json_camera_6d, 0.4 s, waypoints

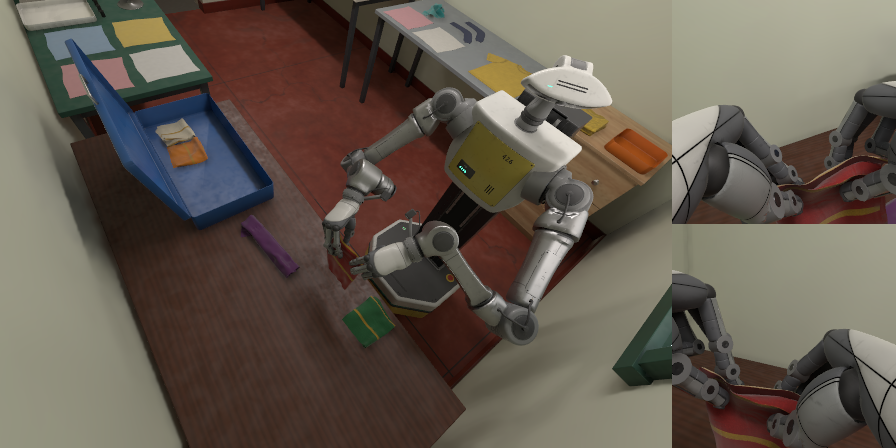R 12 79 863, -2 93 35, -71 24 -67, 0, tips 17 43 133, 25 59 135, 6 59 134, -11 47 60. L 54 114 825, -60 32 73, 69 -25 67, 0, tips 16 -39 136, 26 -53 135, 7 -54 136, -11 -47 60. Base. Camera 1776, 14 -53 -84
{"right": {"position": [0.012, 0.079, 0.863], "rotation": [0.707, 0.263, -0.656, -0.707, 0.238, -0.666], "gripper": 0.000, "thumb": [0.017, 0.043, 0.133], "index": [0.025, 0.059, 0.135], "middle": [0.006, 0.059, 0.134], "ring": [-0.011, 0.047, 0.060]}, "left": {"position": [0.054, 0.114, 0.825], "rotation": [-0.403, -0.912, 0.072, 0.693, -0.253, 0.675], "gripper": 0.000, "thumb": [0.016, -0.039, 0.136], "index": [0.026, -0.053, 0.135], "middle": [0.007, -0.054, 0.136], "ring": [-0.011, -0.047, 0.060]}, "base": [0.000, 0.000, 0.000]}

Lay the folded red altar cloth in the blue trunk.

{"right": {"position": [0.010, 0.079, 0.866], "rotation": [0.720, 0.397, -0.569, -0.675, 0.215, -0.705], "gripper": 0.000, "thumb": [0.017, 0.052, 0.130], "index": [0.024, 0.054, 0.133], "middle": [0.006, 0.056, 0.133], "ring": [-0.011, 0.047, 0.060]}, "left": {"position": [0.053, 0.121, 0.836], "rotation": [-0.282, -0.959, -0.024, 0.671, -0.215, 0.710], "gripper": 0.000, "thumb": [0.019, -0.058, 0.129], "index": [0.023, -0.044, 0.132], "middle": [0.006, -0.046, 0.132], "ring": [-0.011, -0.047, 0.060]}, "base": [0.000, 0.000, 0.000]}
